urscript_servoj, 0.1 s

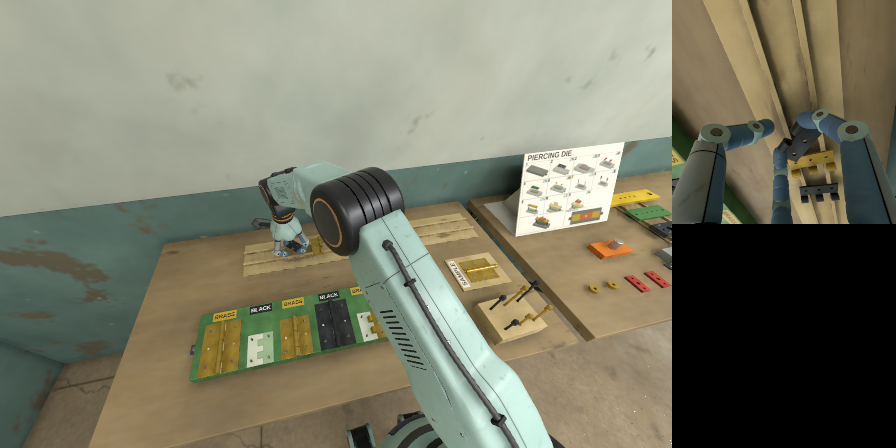R joints -23 49 68 -3 57 70, 570 243 903, 0 0 -100, 70 -72 0, 37, tips 0 -21 143, 27 10 145, -27 10 145. Torso joints 285. Base. Head -12 46. Camera 51 194 1538, 68 -14 -72, -20 -98 0
servoj([-0.3939, 0.8545, 1.1795, -0.0584, 0.9924, 1.2232])
rq_move(189)
set_thumb([0.000, -0.021, 0.143])
set_index([0.027, 0.010, 0.145])
set_middle([-0.027, 0.010, 0.145])
set_torso([0.285])
set_base([0.000, 0.000, 0.0000])
set_head([-0.2015, 0.8003])

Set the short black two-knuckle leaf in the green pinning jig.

servoj([-0.3959, 0.8217, 1.1705, -0.0576, 1.0350, 1.2226])
rq_move(218)
set_thumb([0.000, -0.019, 0.142])
set_index([0.013, 0.008, 0.141])
set_middle([-0.012, 0.007, 0.140])
set_base([0.000, 0.000, -0.0001])
set_head([-0.2002, 0.7990])
